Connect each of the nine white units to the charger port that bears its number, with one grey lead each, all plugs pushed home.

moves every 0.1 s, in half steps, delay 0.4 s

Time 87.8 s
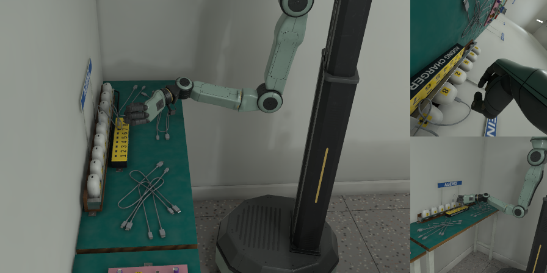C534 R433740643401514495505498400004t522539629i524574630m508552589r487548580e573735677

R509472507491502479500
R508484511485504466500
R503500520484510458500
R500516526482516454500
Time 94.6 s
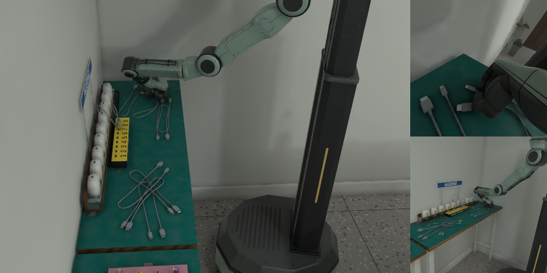C534 R454776747489593534595500531004t522540629i524574630m508552589r487548580e514706694

Rt500503500i500495500
Rt500503500i500495500
Rt500504500i501495500
Rt500504500i501495500
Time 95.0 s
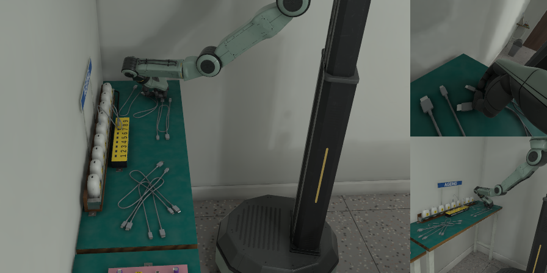C534 R454776746489593534595500531000t522544629i524569630m508552589r487548580e514706694

Rt500504500i501495500
R500496500t500501499i500498499
R502492498t501504496i501496496m500500498r500500498
R501484496t501510494i501491494m500500496r500500496
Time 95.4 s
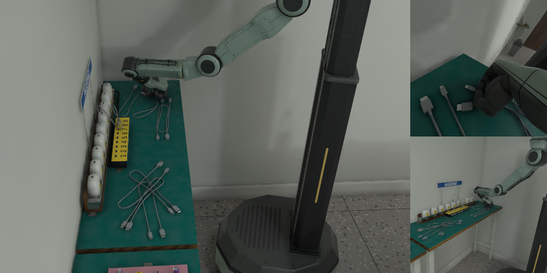C534 R454776746489593534595500531000t522547629i525564631m508552589r487548580e514706694

R503478492t501509496
R503476490t501506497i501494497m500500496r500500496
R503480492t501505498i501495498m500500496r500500497
R501486496m500500496r500500497
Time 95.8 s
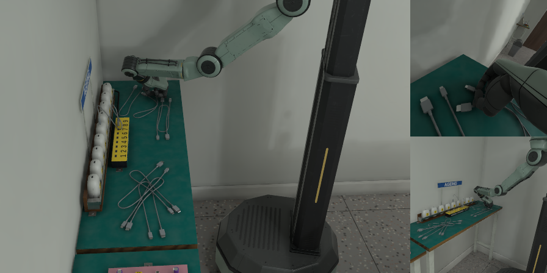C534 R455774746489594534595500531000t522547629i525564631m508552587r487549578e515707693

R502492498500500500500m500500496r500501497
Rm500500496r500501497
hold
Rm500501498r500501498
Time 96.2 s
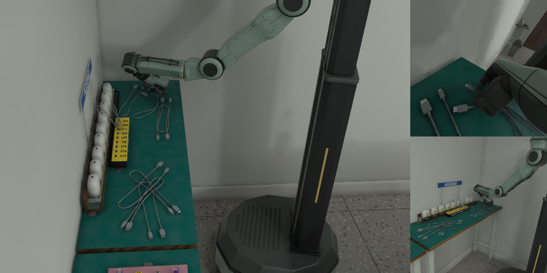C534 R455770744489593534595500531000t522547629i525563631m508552581r487549573e517709692

hold
R498498500500498500500
R491488505499490504500
R485480510495480507500
R481482507484468504500r500501499
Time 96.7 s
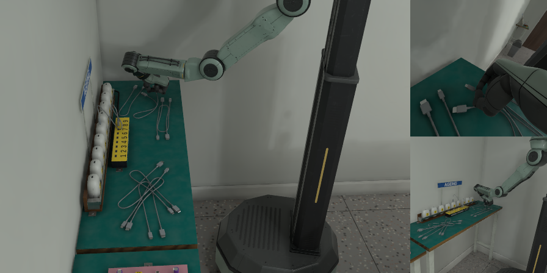C534 R455769744489593534595500532000t522547629i525563631m508553578r487550570e517709692

R477488497476456499500
R478494489473450498500
R481500482475450495500
R483502478475448495500
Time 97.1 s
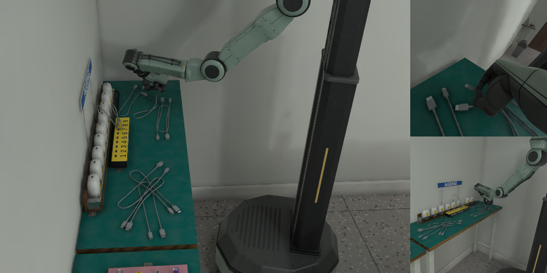C534 R453767745482594528591504542000t522547629i525563631m508553577r487550569e520712692

R485502476475448495500
R486502474477448495500
R486502474479446497500
R488500473482446498500
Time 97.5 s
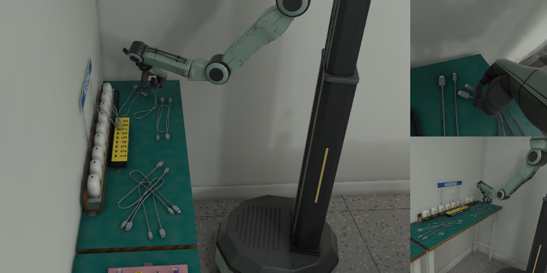C534 R448766741479598501569514571000t522547629i525563631m508553577r487551568e524715693

R490500471482446498500
R492500471482446500500
R492498473484446502500t501506497i501495497
R494496473486444502500t501507497i501494497m500501499
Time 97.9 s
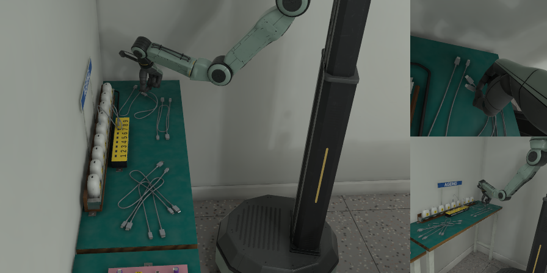C534 R445766734488597477536526590000t522547629i525563631m508553577r487551568e527716694

R494494473488444504500t501505497i501495497
R494494475491444505500
R496494474491444505500
R496494474491444507500t501506497
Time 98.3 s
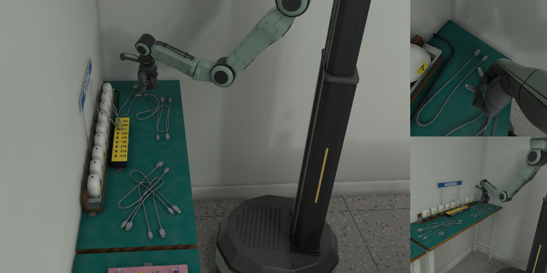C534 R443766727501593463496537593000t522547629i525563631m508553577r487551568e529718695

R497492476493444509500t501507497i501494497r500500499
R497492478495444511500t501506497i501495497
R495492480497444510500t501507497i501494497
R496492482498446512500t501508496i501493496
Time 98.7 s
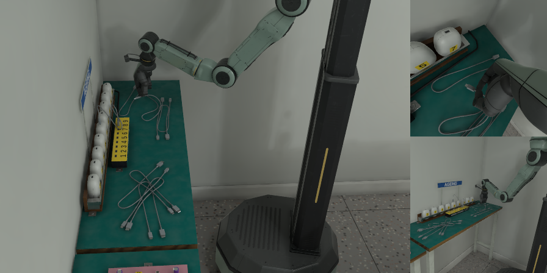C534 R443764721515590459456543579000t522547629i525563631m508554576r487551568e531719695

R496490482498446514500m500500499
R496492482500446516500t502509495i502492495
R496492482502446518500t502510494i502491494
R494490485503446520500
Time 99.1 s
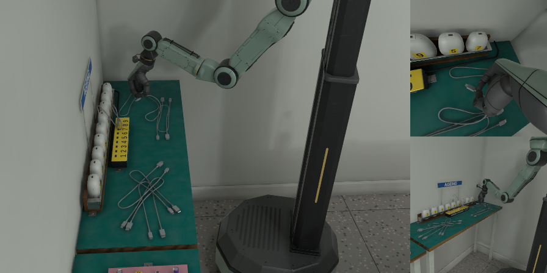C534 R442763716525591466424540551000t522547629i525563631m508554576r487551568e533720696

R492488487503448522500
R490488489505448524500
R488490487507448523500
R486488488507450525500
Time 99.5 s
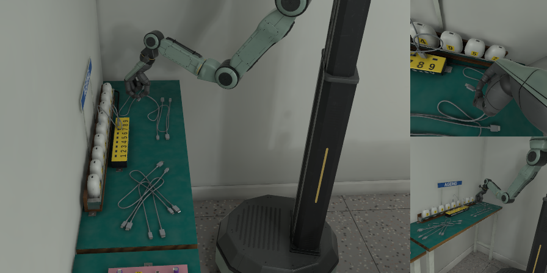C534 R441761713525594478405528514000t522547629i525563631m508554576r487551567e534721696

R486488490508452529500
R485486490508452531500
R485486490510454531500
R483484490513456533500
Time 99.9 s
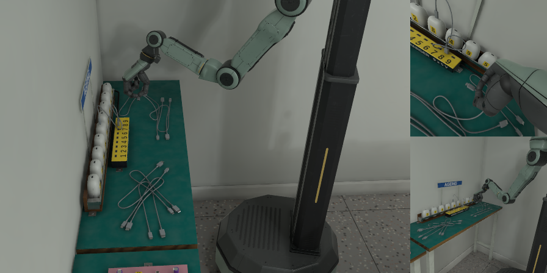C534 R438758710512599492405509471000t522547629i525563631m508554576r487551567e536721697

R481484491513456535500
R477482491513458537500
R477480491515460536500
R477478491515462538500
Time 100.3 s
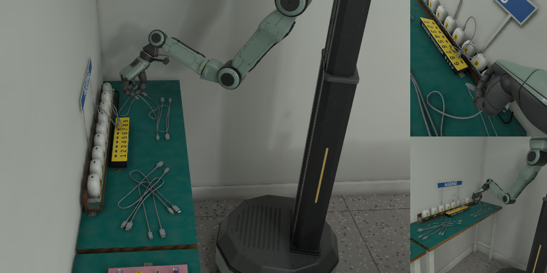C534 R434755709491600500418493443000t522547629i525563631m508554576r487551567e537722697

R475478491516464542500
R473476492518466544500
R473474494518468544500
R471472496518472546500
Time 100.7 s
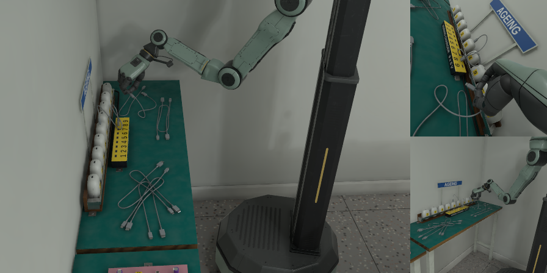C534 R427750707463593504445482419000t522547629i525563631m508554576r487551567e538722698

R469472494519474548500
R469472494521476548500
R467474498521480550500
R464482499521484548500t501509495i501492495
